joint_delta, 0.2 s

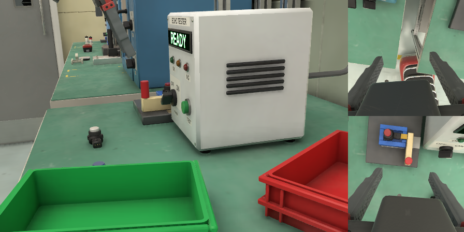R joints -22 11 29 24 47 -36 36, 662 -182 161, 35 -9 -93, -24 -97 0, 80. L joints 19 33 -18 0 5 -33 18, 707 89 237, 0 0 -100, 0 -100 0, 80. Torso joints 811. Camera 390 -893 234, 45 85 -28, 88 -48 -4

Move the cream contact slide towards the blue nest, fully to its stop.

done
